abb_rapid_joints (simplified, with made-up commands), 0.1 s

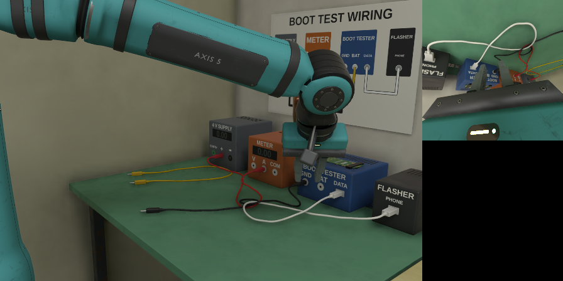R joints 11 -8 115 33 66 -84, 613 9 107, 25 45 -85, -88 48 -1, 27. Camera 153 -617 344, 36 91 -22, 93 -37 0
MoveAbsJ [10.5,-7.8,114.6,32.7,65.9,-84.0], v10, fine, tool0;
g_MoveTo 27.4;

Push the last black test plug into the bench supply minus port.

MoveAbsJ [7.4,-9.3,115.9,33.1,77.8,-102.1], v400, fine, tool0;
